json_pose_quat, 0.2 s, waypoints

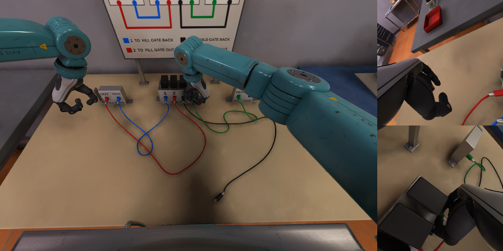R 579 -18 30, 4 45 -89, -9 -89 -46, 0, tips 17 36 105, 19 56 107, 6 45 63. L 486 326 110, 8 -15 -99, 50 -85 17, 11, tips 17 -29 106, 17 -66 108, 7 -44 74. Base. Head -1 56. Camera 152 -2 494, 56 -1 -83, -2 -100 0
{"right": {"position": [0.579, -0.018, 0.030], "rotation": [0.234, -0.971, 0.050, -0.010], "gripper": 0.000, "thumb": [0.017, 0.036, 0.105], "index": [0.019, 0.056, 0.107], "middle": [0.006, 0.045, 0.063]}, "left": {"position": [0.486, 0.326, 0.110], "rotation": [0.083, 0.962, 0.260, 0.019], "gripper": 0.011, "thumb": [0.017, -0.029, 0.106], "index": [0.017, -0.066, 0.108], "middle": [0.007, -0.044, 0.074]}, "base": [0.000, 0.000, 0.000], "head": [-0.021, 0.979]}

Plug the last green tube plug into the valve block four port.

{"right": {"position": [0.588, -0.019, 0.031], "rotation": [0.234, -0.970, 0.056, -0.011], "thumb": [0.021, 0.052, 0.097], "index": [0.023, 0.038, 0.094], "middle": [0.006, 0.044, 0.063]}, "left": {"position": [0.488, 0.326, 0.109], "rotation": [0.083, 0.962, 0.260, 0.018], "thumb": [0.017, -0.028, 0.107], "index": [0.017, -0.065, 0.108]}, "head": [-0.018, 0.976]}
